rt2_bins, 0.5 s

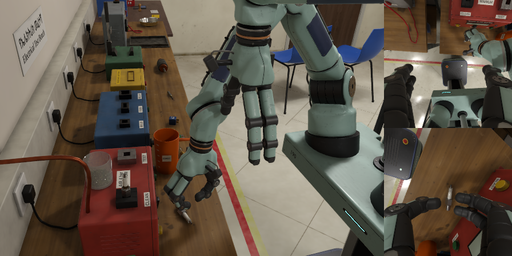R 583 -52 62, 13 4 -99, 94 30 14, 27, tips 0 -26 159, 15 24 160, -15 24 160. L 524 94 382, 0 0 -100, 0 -100 0, 152, tips 0 92 177, 15 -91 178, -15 -91 178. Camera 799 640 745, -25 -82 -52, -96 28 2

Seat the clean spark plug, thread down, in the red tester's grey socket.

0 129 129 118 128 130 125 212 128 128 128 128 129 128 128 129 128 128 128 128 128 128 128 0 128 128 128 128 128 128 128 128 128
